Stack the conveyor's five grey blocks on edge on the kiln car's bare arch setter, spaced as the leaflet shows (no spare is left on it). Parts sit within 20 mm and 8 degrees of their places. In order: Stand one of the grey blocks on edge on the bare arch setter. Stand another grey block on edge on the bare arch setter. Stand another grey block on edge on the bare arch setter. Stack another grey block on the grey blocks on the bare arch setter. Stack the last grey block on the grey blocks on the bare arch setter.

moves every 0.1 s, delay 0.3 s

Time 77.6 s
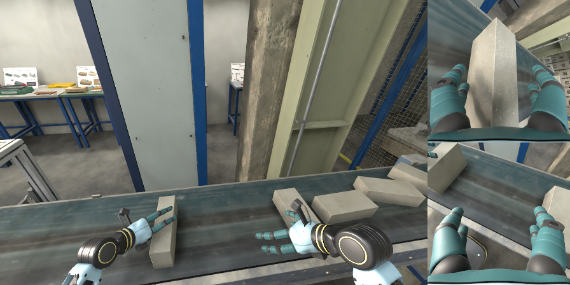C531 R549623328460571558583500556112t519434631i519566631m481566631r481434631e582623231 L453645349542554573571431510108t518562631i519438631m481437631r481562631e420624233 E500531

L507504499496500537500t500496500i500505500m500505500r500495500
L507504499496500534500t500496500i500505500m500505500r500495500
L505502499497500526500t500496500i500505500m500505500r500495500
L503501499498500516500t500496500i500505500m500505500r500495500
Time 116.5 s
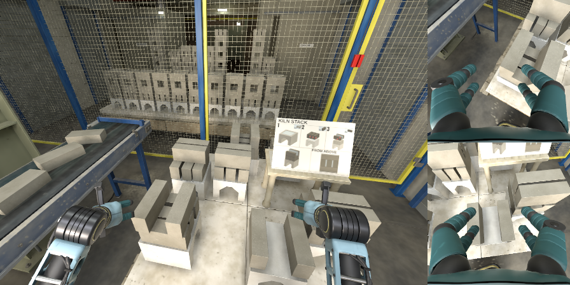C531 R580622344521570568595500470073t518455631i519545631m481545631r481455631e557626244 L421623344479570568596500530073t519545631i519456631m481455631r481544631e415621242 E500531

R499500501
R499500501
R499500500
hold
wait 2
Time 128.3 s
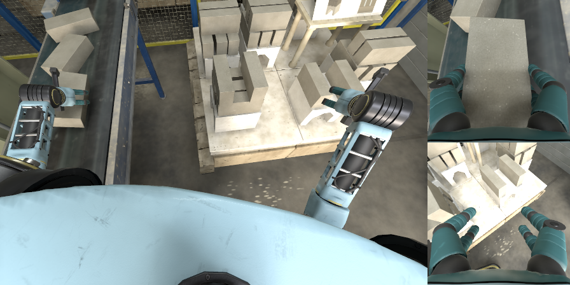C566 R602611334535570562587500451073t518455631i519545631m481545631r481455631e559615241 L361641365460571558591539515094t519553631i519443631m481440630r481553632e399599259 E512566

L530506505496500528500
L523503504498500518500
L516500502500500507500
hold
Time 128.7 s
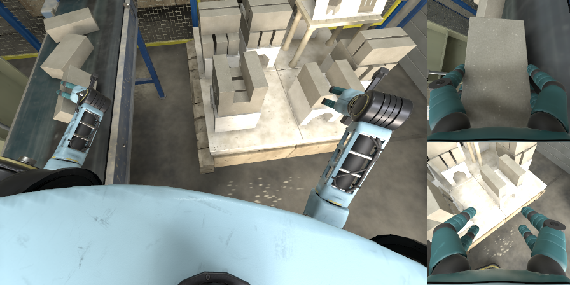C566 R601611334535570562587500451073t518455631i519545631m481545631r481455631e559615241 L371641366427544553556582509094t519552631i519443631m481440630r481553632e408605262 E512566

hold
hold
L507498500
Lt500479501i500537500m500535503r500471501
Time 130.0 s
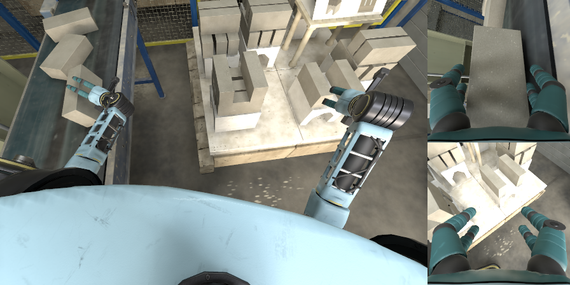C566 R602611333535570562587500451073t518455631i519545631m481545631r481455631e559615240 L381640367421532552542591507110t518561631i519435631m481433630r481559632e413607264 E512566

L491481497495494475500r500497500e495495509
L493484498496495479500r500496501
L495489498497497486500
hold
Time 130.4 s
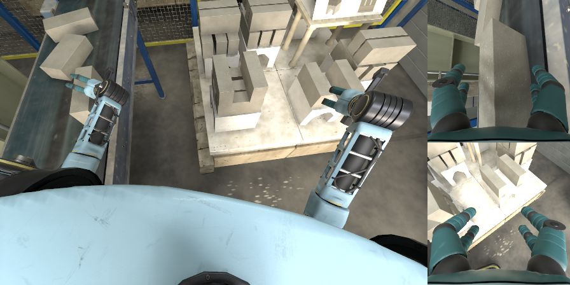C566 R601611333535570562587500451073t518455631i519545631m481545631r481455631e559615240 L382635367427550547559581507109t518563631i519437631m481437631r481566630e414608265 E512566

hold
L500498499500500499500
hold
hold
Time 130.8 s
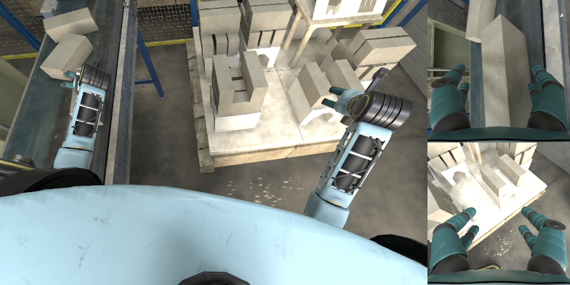C566 R601611333535570562587500451073t518455631i519545631m481545631r481455631e559615240 L380632367435563542571570506109t518563631i519437631m481437631r481563631e413606268 E512566

L496500498497495485500t500495500i500505500m500504500r500495500
L493501498494490469500
L491501498493488460500t500496500m500504500
L493501499493489461500t500496500i500504500m500504500r500496500
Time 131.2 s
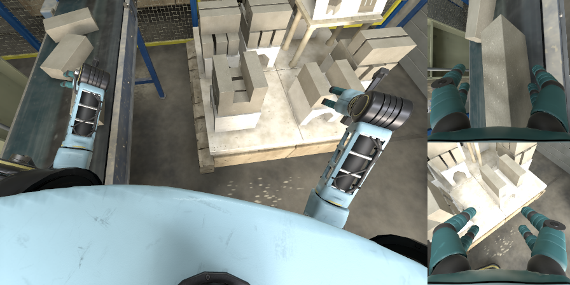C566 R601611333535570562587500451073t518455631i519545631m481545631r481455631e559615240 L380632367435564542572569506109t518563631i519437631m481438631r481563631e413606268 E512566

L493501498493490463500t500496500i500504500m500504500r500496500
L493500498494491465500t500496500i500504500m500504500r500496500
L495499498495493473500t500496500i500504500m500504500r500496500
L497499498497495482500t500496500i500504500m500504500r500496500
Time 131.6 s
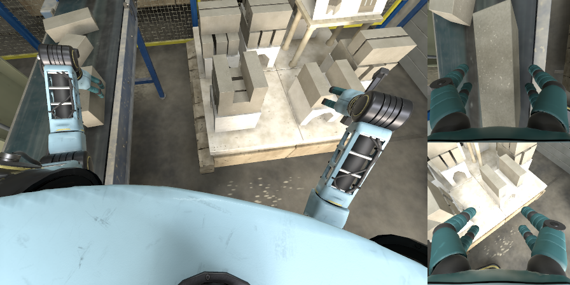C566 R601611333535570562587500451073t518455631i519545631m481545631r481455631e559615240 L378633367462588529592536512098t518557631i519443631m481442631r481557631e414604278 E512566

Lt500496500i500504500m500504500r500496500
L500499498500499497500t500496500i500504500m500504500r500496500
Lt500496500i500504500m500504500r500496500
Lt500496500i500504500m500504500r500496500
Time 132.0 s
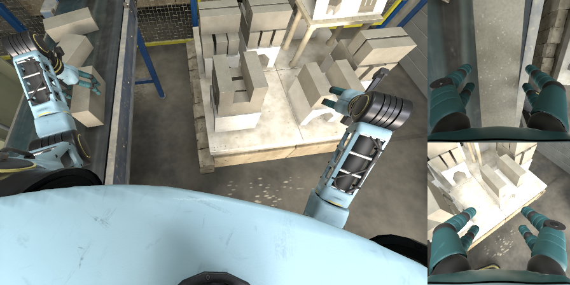C566 R601611333535570562587500451073t518455631i519545631m481545631r481455631e559615239 L376634366494598521598501520087t518551631i519448631m481448631r481552631e413597287 E512566

L501499499t500496500i500504500m500504500r500496500
Lt500496500i500504500m500504500r500496500
Lt500495500i500504500m500504500r500496500
Lt500495500i500504500m500504500r500496500
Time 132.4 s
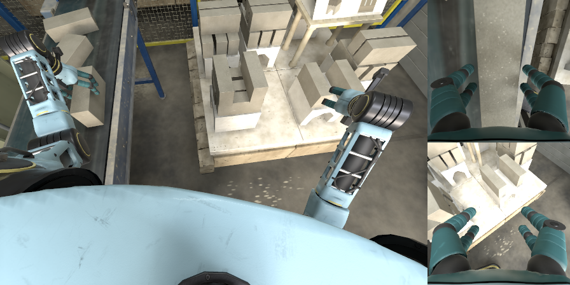C566 R601611333535570562587500451073t518455631i519545631m481545631r481455631e559615240 L376634366496598521598500521077t518546631i519452631m481452631r481548631e412597288 E512566

Lt500495500i500505500m500504500r500496500
Lt500495500m500504500r500496500
Lt500495500i500505500m500504500r500495500
Lt500501500i500505500m500504500r500495500
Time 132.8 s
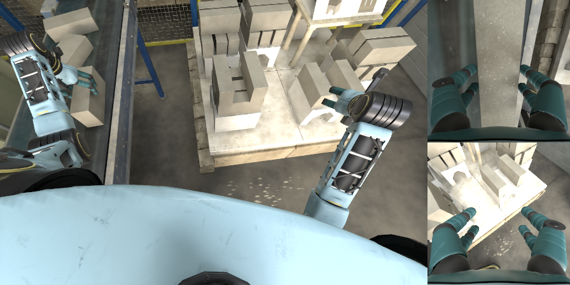C566 R601611333535570562587500451073t518455631i519545631m481545631r481455631e559615240 L376634366496598521598500521067t518540631i519457631m481456631r481543631e413597288 E512566

Li500500499m500505500r500495500
Li500499500m500499500r500500499
Lt500489498i500514498m500514498r500485498
Lt500478496i500531494m500530494r500469493
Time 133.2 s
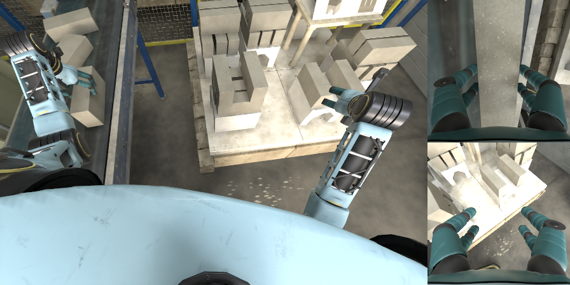C566 R601611333535570562587500451073t518455631i519545631m481545631r481455631e559615240 L376634366496598521598500521063t518540631i519460631m481460631r481539631e413597288 E512566

Lt500472493i500541487m500541487r500459487
Lm500541487
hold
L500498498500500500500
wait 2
L500497498
L500495498
L500489498
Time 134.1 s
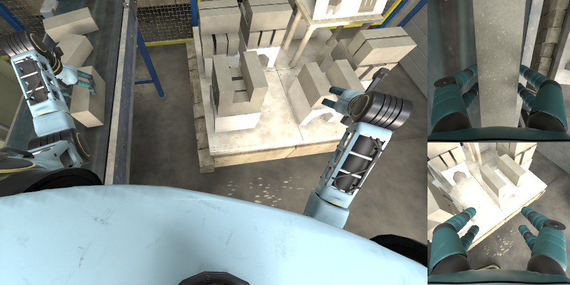C566 R601611333535570562587500451073t518455631i519545631m481545631r481455631e559615239 L376634366496598520598500521058t518537630i519462631m481462631r481537631e412597288 E512566

L500480498
L500466498e492491505
L500450497501501500500
L504436495
L510423491502500501500
L520442486502498501500
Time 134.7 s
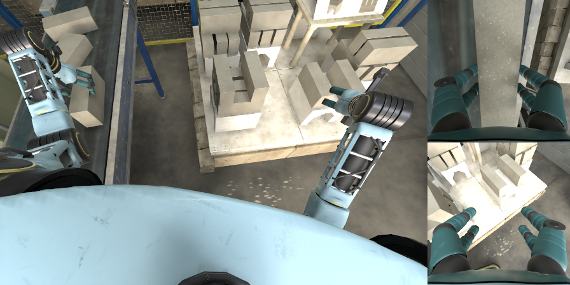C566 R602611333535570562587499451073t518455631i519545631m481545631r481455631e560615238 L377632365496598519598500521058t518537630i519462631m481462631r481537631e413596286 E512566

L529457480502496501500e496502494
L540476473501495500500e481505473
L547480467501494500500e467499462
L553483462500494500500e465494460
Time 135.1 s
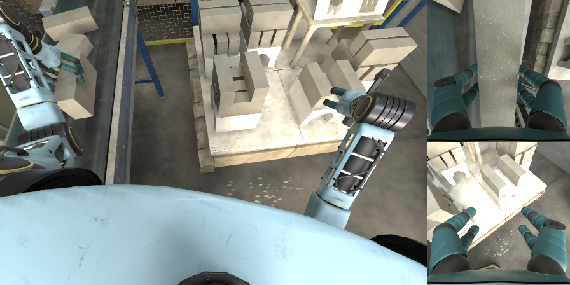C566 R602611332535570562587499451073t518455631i519545631m481545631r481455631e560615238 L379613363496598520598500521058t518536630i519462631m481462631r481536631e411593289 E512566

L557474459500495499500e470492466
L558475459500495499500e475490474
L556478462500495499500e479488481
L551486466500495499500e483490487
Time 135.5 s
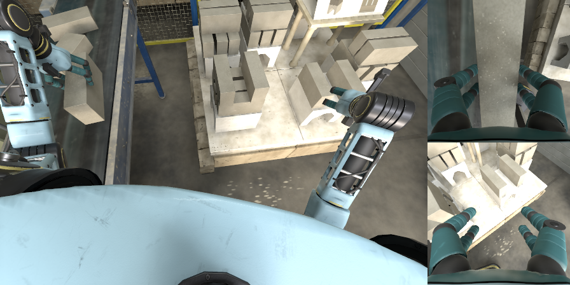C566 R602611332535570562587499451073t518455631i519545631m481545631r481455631e561615238 L394610353493598520596501528058t518537630i519462631m481462631r481536631e404595276 E512566

L542487471500495499500e486491493
L529488479e490493498
L518488486500498500500e494495501
Le498497502
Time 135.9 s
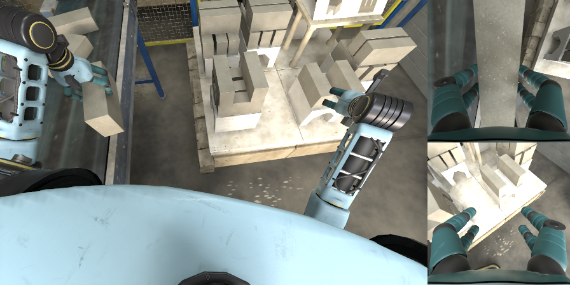C566 R602612333535570562587500451073t518455631i519545631m481545631r481455631e560615238 L413607341493598519594500534058t518537630i519462631m481462631r481536631e395592267 E512566

hold
hold
hold
hold
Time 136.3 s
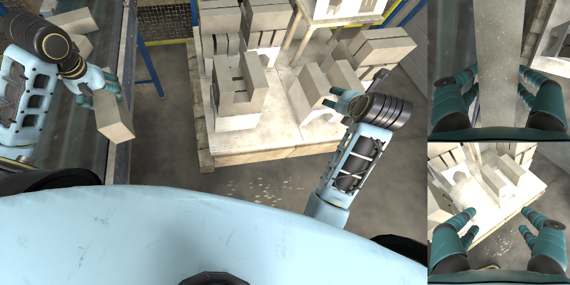C566 R602612333535570562587500451073t518455631i519545631m481545631r481455631e560615238 L421607335492598519593500537058t518537630i519462631m481462631r481536631e393590266 E512566

hold
hold
L503489496
L504489495
hold
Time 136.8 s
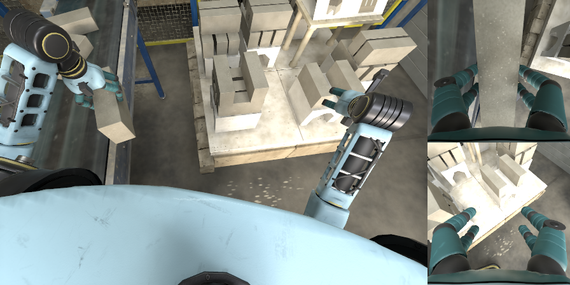C566 R602612333535570562587500451073t518455631i519545631m481545631r481455631e560615238 L421607335492598519593500537058t518537630i519462631m481462631r481536631e393590266 E512566

hold
hold
hold
B501499500
B503495499
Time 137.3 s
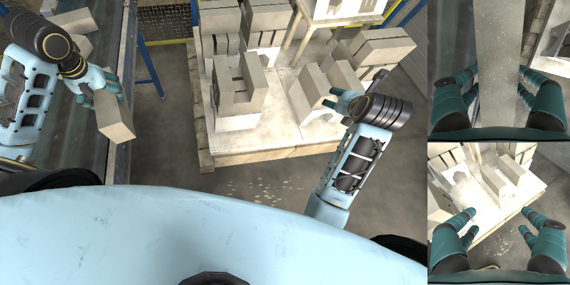C566 R602612333535570562587500451073t518455631i519545631m481545631r481455631e560615238 L421607335492598519593500537058t518537630i519462631m481462631r481536631e393590266 E512566

B506490497
B510484495
B513479494
B516474492
B519469491
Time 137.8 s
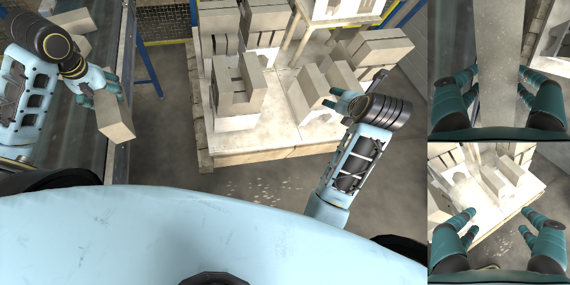C566 R602611333535570562587499451073t518455631i519545631m481545631r481455631e561615238 L422607335493598519593500537058t518536630i519462631m481462631r481536631e395590266 E512566

B523464490
B525460489
B527456487
B529452486
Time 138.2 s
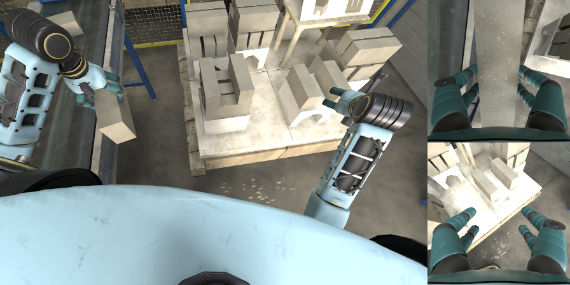C566 R602612333535570562587499451073t518455631i519545631m481545631r481455631e561615238 L422607335492598519593500537058t518537630i519462631m481462631r481536631e394590266 E512566

B532449485
B534446484
B535443483
B536440483
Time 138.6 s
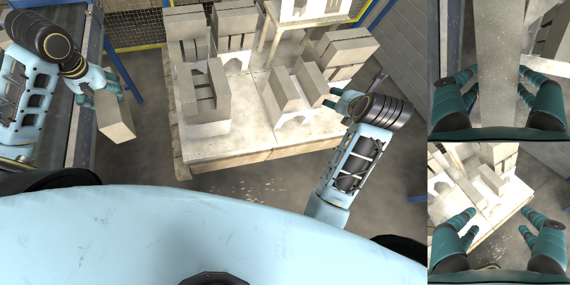C566 R602612333535570562587499451073t518455631i519545631m481545631r481455631e561615238 L422607335492598519593500537058t518537630i519462631m481462631r481536631e394590266 E512566

B537439483
B538438482
B538437481
B538437482
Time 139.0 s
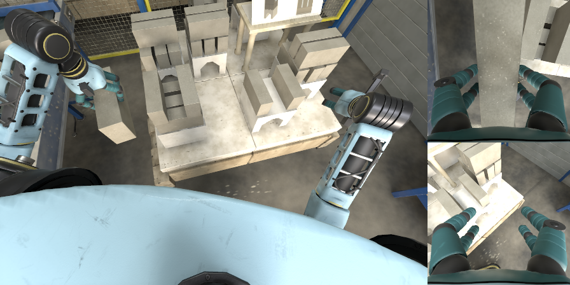C566 R602612333535570562587499451073t518455631i519545631m481545631r481455631e560615238 L421607335492598519593500537058t518537630i519462631m481462631r481536631e394590266 E512566

B538437482
B538438482
B538439482
B537441483
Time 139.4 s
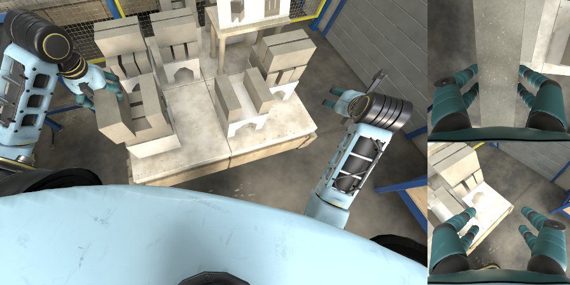C566 R602612333535570562587500451073t518455631i519545631m481545631r481455631e564615239 L421607335492598519593500537058t518537630i519462631m481462631r481536631e397590268 E512566

B535443484
B533445484
B532448485
B530451486
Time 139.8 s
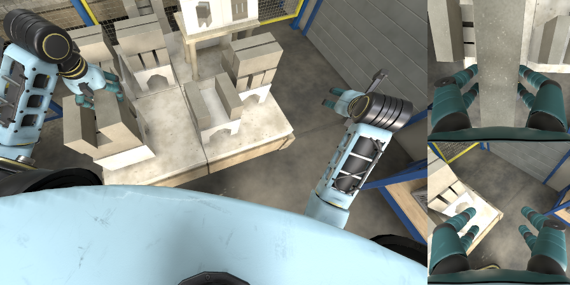C566 R602612333535570562587500451073t518455631i519545631m481545631r481455631e559615238 L421607335492598519593500537058t518537630i519462631m481462631r481536631e393590266 E512566

B527455487
B525460488
B523464490
B520468491
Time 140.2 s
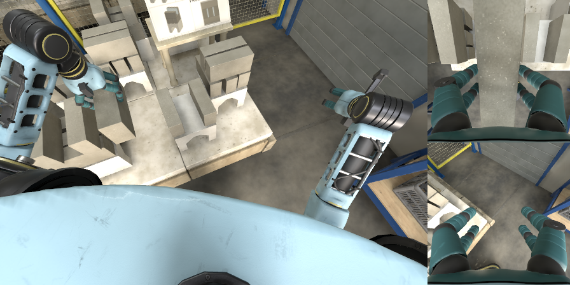C566 R601612333535570562587500451073t518455631i519545631m481545631r481455631e559615238 L421607335492598519593500537058t518537630i519462631m481462631r481536631e393590265 E512566

B516473492
B513479494
B510484496
B507489497
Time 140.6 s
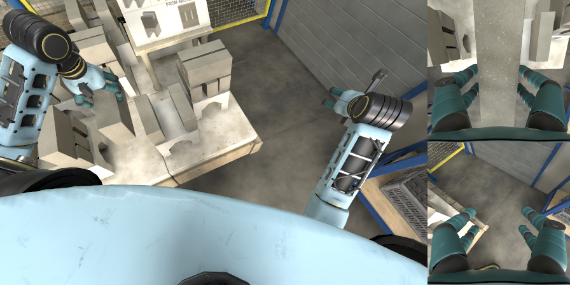C566 R601612332535570562587500451073t518455631i519545631m481545631r481455631e559615237 L421607335492598519593500537058t518537630i519462631m481462631r481536631e393590265 E512566

B504494498
hold
hold
hold
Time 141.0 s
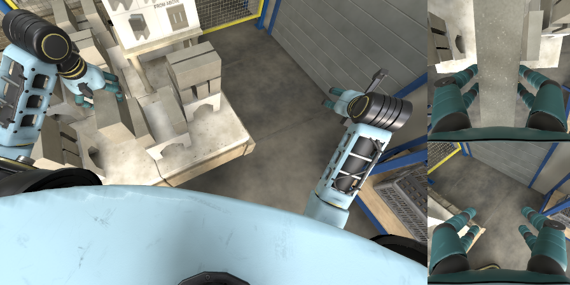C566 R601612332535570562587500451073t518455631i519545631m481545631r481455631e559615238 L420607335492598519593500537058t518537630i519462631m481462631r481536631e393590265 E512566

hold
hold
L504490500e497496504
L505492505e494491508
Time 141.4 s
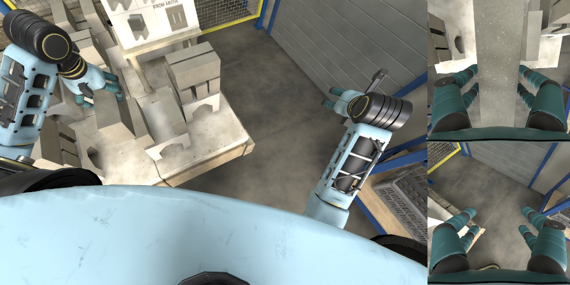C566 R602612333535570562587499451073t518455631i519545631m481545631r481455631e560615238 L421607335493598519593500537058t518537630i519462631m481462631r481536631e393590266 E512566

L509498520501499500500e490479519
L513503535501497500500e493476532
L516508547501496500500e507486541
L518510554501496500500e521500544
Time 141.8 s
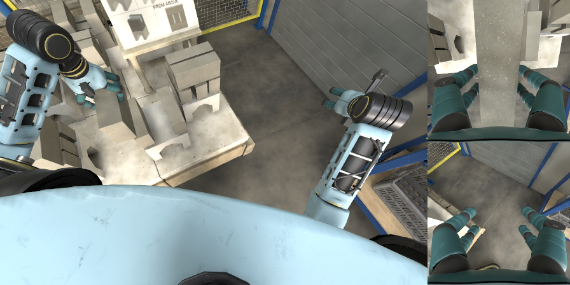C566 R602612333535570562587500451073t518455631i519545631m481545631r481455631e560615238 L421608336492598519593500537058t518537630i519462631m481462631r481536631e392589267 E512566

L519513553502497500500e530507542
L518515547502497500500e532508537
L514517532e525507524
L510518517e516507512
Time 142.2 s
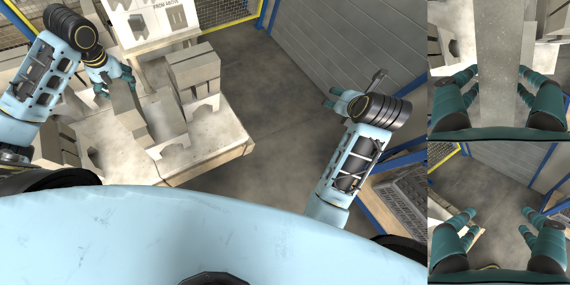C566 R602612333535570562587499451073t518455631i519545631m481545631r481455631e560615238 L426614352491598517591501541058t518537630i519462631m481462631r481536631e395584279 E512566

L506520504e509507502
L503522498e508511497
L502524496e508512495
L503526497e508511495
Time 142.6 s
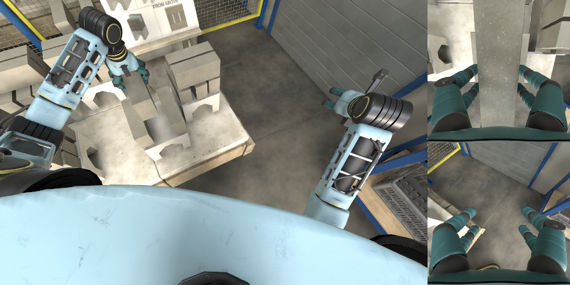C566 R602612332535570562587499451073t518455631i519545631m481545631r481455631e559615237 L430625366491598517590501544058t518537630i519462631m481462631r481536631e403587288 E512566

L503526497e507508497
L504526497e507507498
L503525496e507507498
L503526495e509508499
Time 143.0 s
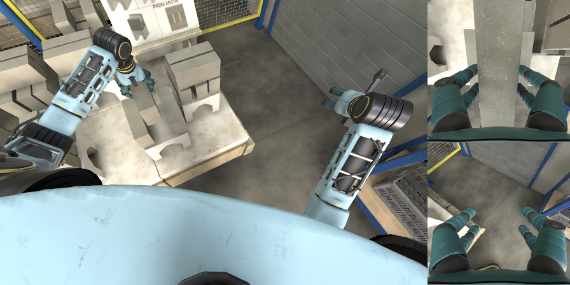C566 R602612332535570562587500451073t518455631i519545631m481545631r481455631e560615237 L430637367491598518590500544058t518537630i519462631m481462631r481536631e406592286 E512566

L502526496e509507500
L502524496e510507502
L503522497e510506503
L503518496e509505504
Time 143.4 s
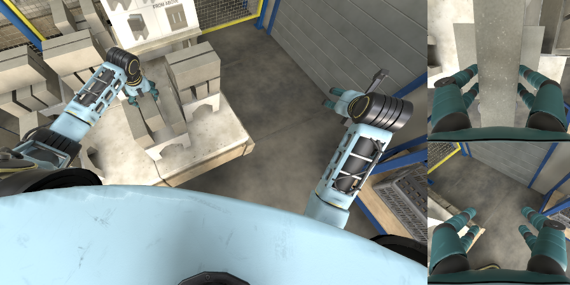C566 R602612332535570562587500451073t518455631i519545631m481545631r481455631e560615237 L430651367491598518590500544058t518537630i519462631m481462631r481536631e409595284 E512566

L504510496e506503503
L503500496e504501503
L503493497e502499503
Le501499503
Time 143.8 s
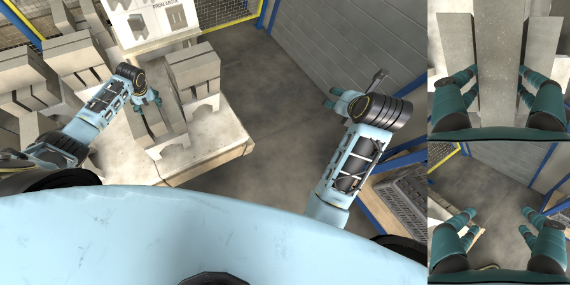C566 R602612332535570562587499451073t518455631i519545631m481545631r481455631e560615237 L430664367491598518590500544058t518537630i519462631m481462631r481536631e412598284 E512566

hold
hold
hold
L503491497501499501500
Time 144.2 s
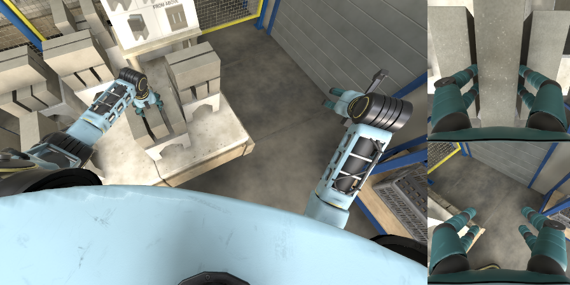C566 R602612332535570562587500451073t518455631i519545631m481545631r481455631e559615237 L430668367491598518590500544058t518537630i519462631m481462631r481536631e413598284 E512566

L503494496
L503499496
L502503496
L502506497
L503505498
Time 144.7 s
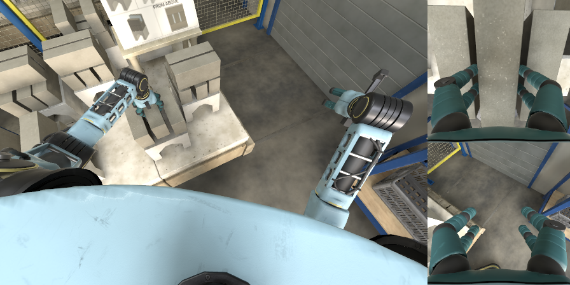C566 R602612332535570562587500451073t518455631i519545631m481545631r481455631e560615237 L431668367491598518590500544058t518537630i519462631m481462631r481536631e414599284 E512566

L502501498
L502496497
L502494497
hold
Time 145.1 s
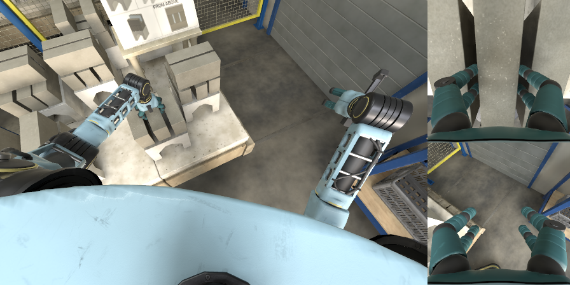C566 R602612332535570562587499451073t518455631i519545631m481545631r481455631e560615237 L431674367491598518590500544058t518537630i519462631m481462631r481536631e416600284 E512566

hold
L502500498t500480496i500531493m500531493r500469492
L502499498t500493499i500511499m500511499r500489499
L502497498t500501500i500499500m500499500r500501500
L501494498t500503500i500497500m500497500r500503500
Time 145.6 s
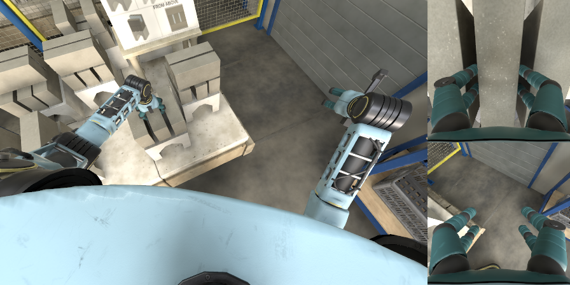C566 R602612333535570562587500451073t518455631i519545631m481545631r481455631e559615238 L430675368491598519590500544058t518537630i519462631m481462631r481536631e417600285 E512566

L501488497t500505500i500496500m500496500r500505500e492497500
L501480497501500501500t500506500i500496500m500496500r500508500
L501470496504500502500t500504501i500496500m500496500r500506500
L501458497508500504500i500499500m500499500r500503500
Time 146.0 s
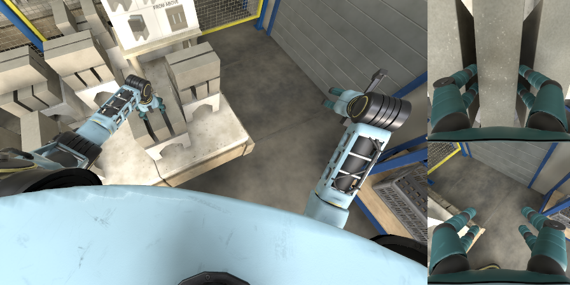C566 R601612333535570562587500451073t518455631i519545631m481545631r481455631e559615239 L430675369491598519590500544063t518539630i519459631m481459631r481537631e417600287 E512566

L500444496515500508500i500501500m500501500
L502435495521501511500t500499500
L506432493524504511500e471488480
L512436491523509510500e472485482
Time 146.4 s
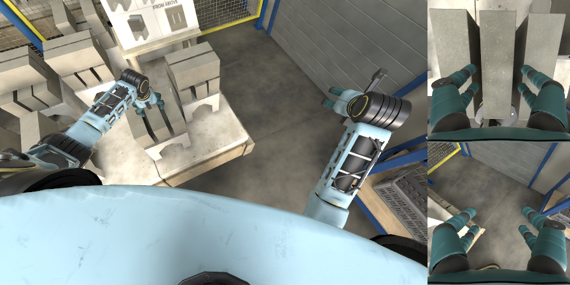C566 R601612333535570562587500451073t518455631i519545631m481545631r481455631e559615239 L430664368488596524590500544072t518544631i519455631m481455631r481544631e411598284 E512566

L522448486518518506500
L531460481512527503500
L540471476507535501500
L545476474505539500500e474471490
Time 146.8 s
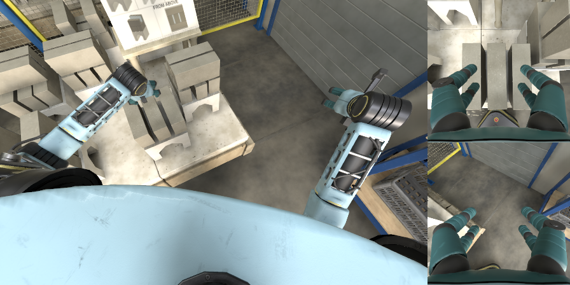C566 R601612333535570562587500451073t518455631i519545631m481545631r481455631e559615239 L432641367479584550592499540070t518543631i519456631m481456631r481544631e400594277 E512566

L547479473503541499500
L547479474503542499500r500499500
L547480474503543499500
L547479474503543499500
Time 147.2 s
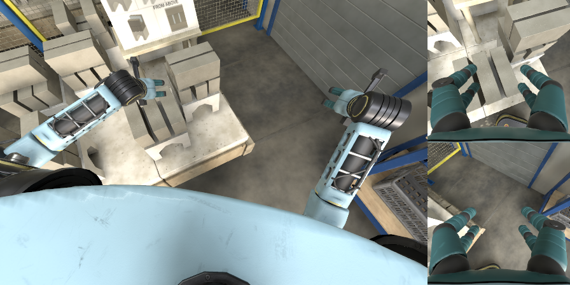C566 R601612333535570562587500451073t518455631i519545631m481545631r481455631e559615239 L443629361495577564600499509070t518543631i519457631m481456631r481544631e391587271 E512566

L548479475503542498500
L547479475502542498500
L544480478502539498500
L538483481502534498500
